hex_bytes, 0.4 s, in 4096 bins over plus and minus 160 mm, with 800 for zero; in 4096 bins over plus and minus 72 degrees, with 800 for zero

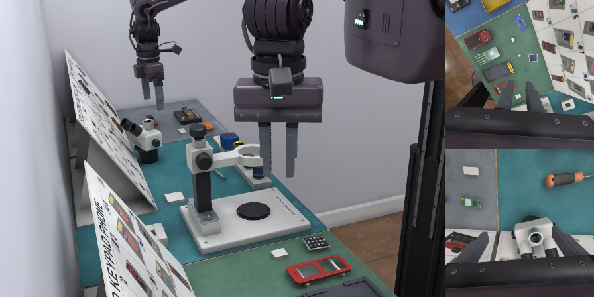R -227 422 1381, 0 100 0, 45 0 -89, 110. L 64 285 598, 1 100 0, -99 0 16, 20. Base. Camera 595, -2 39 92, 100 4 0

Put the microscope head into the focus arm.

6609998A77FD7FF7280008067FE802800800800D10800800800
